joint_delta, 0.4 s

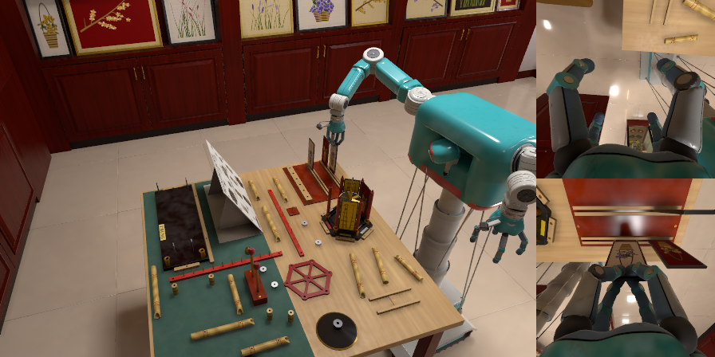R joints 78 107 -96 124 -85 66 -8, 310 -471 208, 0 0 -100, -79 -62 0, 5, tips 0 -9 122, 9 0 122, 0 9 122, -9 0 122. L joints 97 106 -85 128 -69 88 -7, 314 403 344, -1 -1 -100, 67 -74 0, 106, tips 0 60 123, 59 0 123, 0 -60 124, -60 0 123. Torso joints 527. Base. Camera 1228 865 1178, -31 -74 -59, -92 40 -2

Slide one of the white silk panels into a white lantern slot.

R599337474443524537620495t500511494i483500489m500483489r518500489 L500501500501500500501501t500500500i500500500r500500500 B500500500
